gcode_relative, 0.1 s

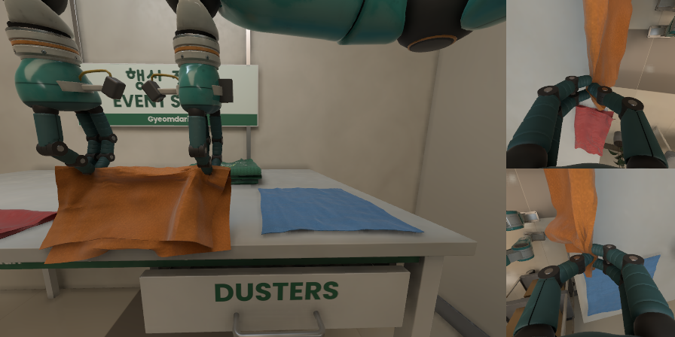R 468 76 917, 19 1 -98, 98 1 19, 0, tips 0 -4 142, 12 6 144, -12 7 145. L 462 269 920, 20 0 -98, -98 0 -20, 0, tips 0 5 143, 12 -6 145, -12 -5 144. Base. Head 0 9. Camera 187 0 956, 99 0 -15, 0 -100 0

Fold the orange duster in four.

T1 G91 G1 X5.9 Y0.1 Z-2.4 A0.0 B0.3 C0.0 S0.0
T2 G91 G1 X5.6 Y0.1 Z-2.2 A0.0 B0.4 C0.0 S0.0
